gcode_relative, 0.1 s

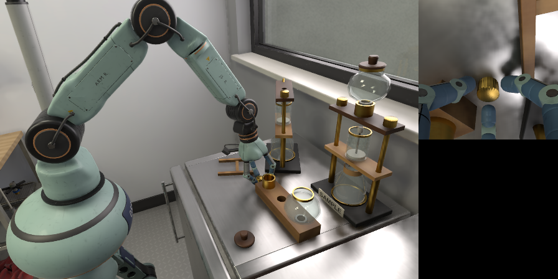R 536 -51 21, 16 -12 -98, 90 43 10, 35, tips 0 -25 146, 22 12 146, -22 13 146. Base. Camera 197 -715 589, 23 85 -48, 94 -32 -11

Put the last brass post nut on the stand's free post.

G91 G1 X0.0 Y0.1 Z-1.3 A0.0 B0.0 C0.0 S28.5
M100 (thumb) 0.0 1.7 0.0
M100 (index) -1.1 -0.6 0.0
